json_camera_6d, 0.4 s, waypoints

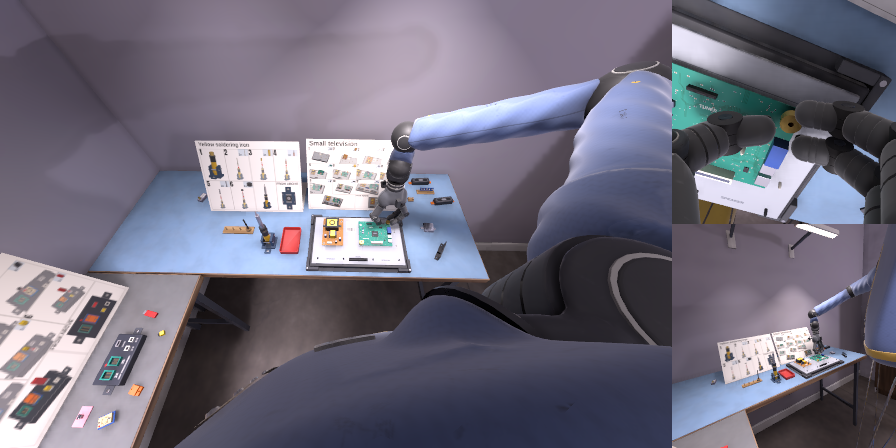R 210 -7 925, 0 70 72, 96 -20 19, 13, tips 0 -18 159, 15 17 160, -15 17 160. Base. Head -22 54. Camera 1578, 0 -58 -81
{"arm": {"position": [0.210, -0.007, 0.925], "rotation": [-0.275, -0.689, 0.671, 0.962, -0.197, 0.191], "gripper": 0.013, "thumb": [0.000, -0.018, 0.159], "index": [0.015, 0.017, 0.160], "middle": [-0.015, 0.017, 0.160]}, "base": [0.000, 0.000, 0.000], "head": [-0.384, 0.944]}

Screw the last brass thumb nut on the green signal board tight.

{"arm": {"position": [0.212, -0.002, 0.928], "rotation": [-0.814, -0.413, 0.409, 0.581, -0.583, 0.568], "gripper": 0.013, "thumb": [0.000, -0.018, 0.158], "index": [0.015, 0.017, 0.160], "middle": [-0.015, 0.017, 0.160]}, "base": [0.000, 0.000, 0.000], "head": [-0.384, 0.944]}
